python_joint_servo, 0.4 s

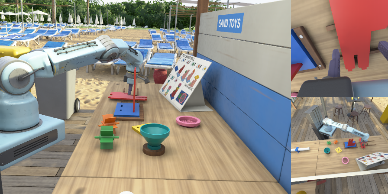R joints 18 76 40 42 -60 87 -133, 758 -57 58, -4 10 -99, 91 42 0, 72. Torso joints 542. Base. Camera -527 -778 439, 87 42 -27, 44 -89 4
arm.servo_j([0.311, 1.325, 0.690, 0.728, -1.042, 1.522, -2.329])
arm.gripper.move(0.072)
torso.move(0.542)
base.move(0.000, 0.000, 0.000)

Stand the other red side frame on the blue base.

arm.servo_j([0.313, 1.329, 0.688, 0.751, -1.042, 1.489, -2.298])
